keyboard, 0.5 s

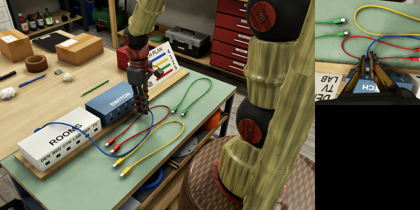R -48 626 816, 7 100 -4, -51 0 -86, 13. Base. Camera 670, 0 60 80, 100 0 0

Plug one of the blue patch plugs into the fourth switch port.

> a1 s3 e4 l1 x13
